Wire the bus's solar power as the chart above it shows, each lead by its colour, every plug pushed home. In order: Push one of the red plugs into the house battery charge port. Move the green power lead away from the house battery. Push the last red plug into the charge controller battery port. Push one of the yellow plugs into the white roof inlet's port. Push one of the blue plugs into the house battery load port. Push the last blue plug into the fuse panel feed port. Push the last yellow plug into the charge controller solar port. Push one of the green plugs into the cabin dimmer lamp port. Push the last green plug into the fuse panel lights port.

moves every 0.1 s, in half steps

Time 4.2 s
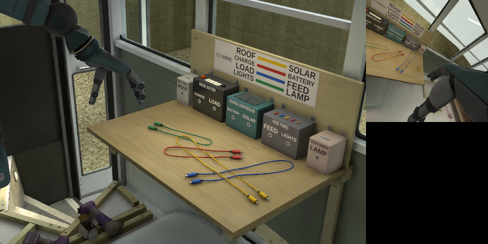C527 R456618517500600501599500513096t515488623i521606624m504606625e346536498

hold
Rm500498500
Ri498500500m500481499
Ri496500500m500456485
Ri495500500m501444462
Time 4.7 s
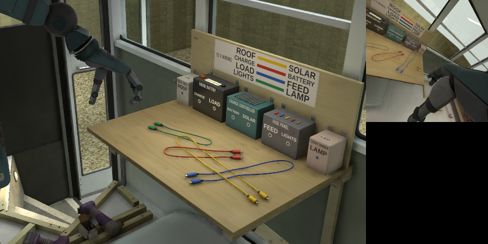C527 R457618517500600501599500513087t515488623i518605624m504574618e346536498

Rm502457456
Ri498500500m502481468
hold
Rm501499493
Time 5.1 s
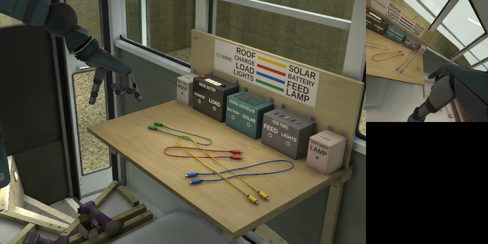C527 R457618517500600501599500513071t515488623i516605624m506544579e346536498

Rt500501500i499499500m500500495
R504512509498494498500t500511501i499489501
R510530522493484497500t500514501
R519548537488472492500t500514499i500485496
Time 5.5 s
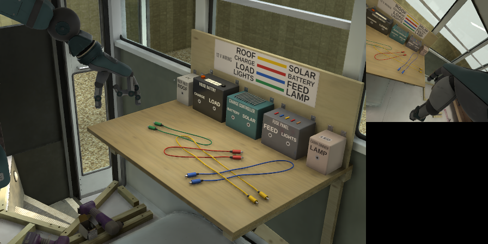C527 R458621519501600498598499518058t515497624i515596625m506544575e348536498

R526562552481460487500t500512493i500487489
R527570558477452484500t500513486i501486483
R525572560474448480500t500511484i500495491
R525572560474446478500t500504491i501497493
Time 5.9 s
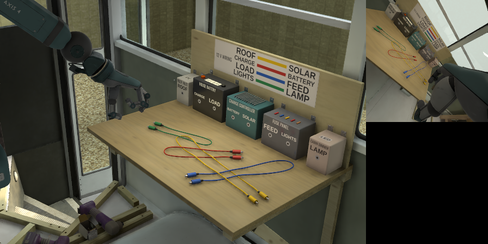C527 R464635530515598484586495551033t516514612i516579610m506544575e363535500

R525572560471448477500t500501497i500500499
R526574562471448475500t500503500i501496499m500500498
R526576564473450475500t500501500i500499500m500500499
R524574565476456478500t500504499i500496499m500500499
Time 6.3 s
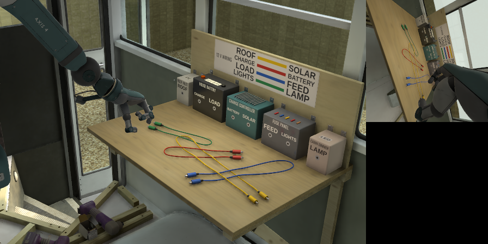C527 R472653543542587474556498583029t516516609i516577609m506544573e382538508

R524572563480464481500t501507498i501494498m500500497
R520560551489476486500t501508498i501492498
R515544538497488493500t500497499i500503499m500500502
R508524523500494498500
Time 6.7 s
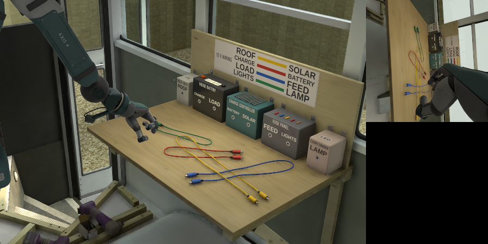C527 R477664553553581475543500590023t516520607i517574607m506544573e397544517

Rm500500503
hold
R498500500
hold
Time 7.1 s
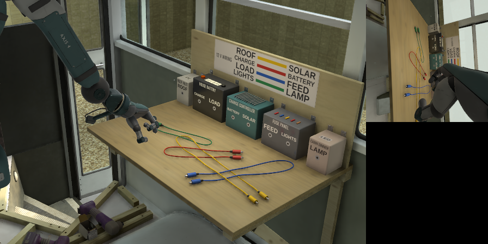C527 R477665553553581475542500591030t516516607i516578607m506544574e398545518

B505500503
B516500509
B526500515
B526500516
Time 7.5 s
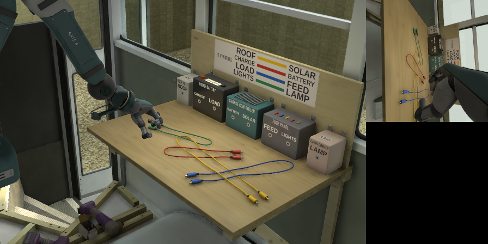C527 R480665562554581477540500592030t516516607i516578607m506544574e402545523

B516500510
B510500503
B517500500
B532500499
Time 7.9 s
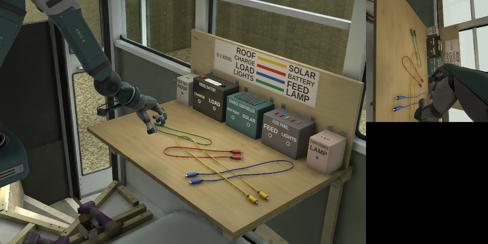C527 R484664568554581478539500592030t516516607i516578607m506544574e406545529

B545500499
B554500499
R500500500 B557500500
B557500500
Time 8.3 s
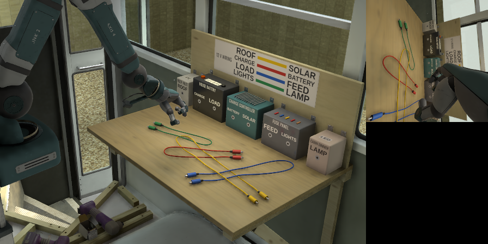C527 R502665585554581477539500592030t516516607i516578607m506544574e422545544

B553500500
B545500500
B533500500
B519500500
